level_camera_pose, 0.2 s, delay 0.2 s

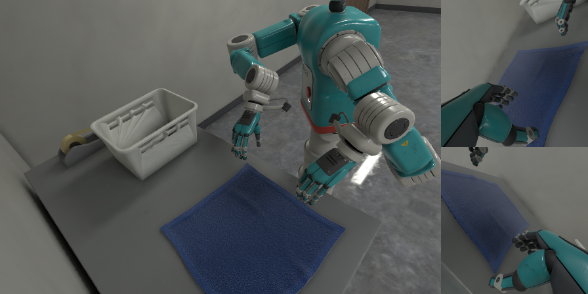R 26 415 458, 5 98 -18, -65 -11 -76, 52, tips 10 0 82, 14 62 82, 3 62 83, -8 62 80, -19 62 71. L 129 385 308, -4 99 10, 93 0 38, 49, tips 10 -1 82, 14 -60 83, 2 -60 82, -8 -61 80, -18 -59 72. Camera 476, -7 65 75, 99 11 0
R507604364505598482435489424052t500500500i500500500m500500500r500500500l500500500 L532596327496599510593500538049t500500500i500500500m500500500r500500500l500500500

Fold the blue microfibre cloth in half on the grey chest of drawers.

R507607364505598483437490423052t500500499r500501500l500501500 L543606321492600503586505551049l500499500
